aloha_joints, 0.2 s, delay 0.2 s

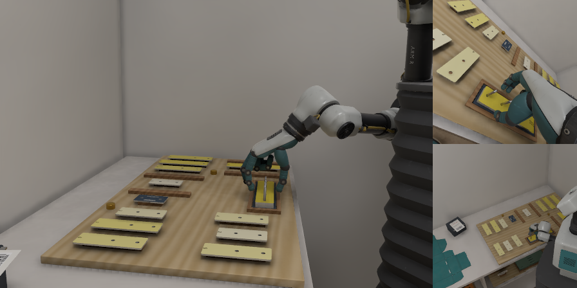R joints -23 9 120 -20 -70 46, 303 -330 62, 0 -4 -100, 78 -63 2, 49, tips 15 15 124, 24 79 126, 7 79 126, -10 40 63, -21 39 58. Torso joints 443. Base. Camera 867 391 341, -50 -84 -20, -86 51 2
[-0.406, 0.151, 2.093, -0.350, -1.214, 0.806, 0.52, 0.015, 0.015, 0.124, 0.024, 0.079, 0.126, 0.007, 0.079, 0.126, -0.010, 0.040, 0.063, -0.021, 0.039, 0.058, 0.443, 0.000, 0.000, 0.000]

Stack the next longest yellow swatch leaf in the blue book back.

[-0.414, 0.363, 2.197, -0.287, -1.491, 1.141, 0.51, 0.015, 0.014, 0.124, 0.024, 0.079, 0.125, 0.007, 0.078, 0.126, -0.010, 0.040, 0.066, -0.021, 0.039, 0.059, 0.443, 0.000, 0.000, 0.000]
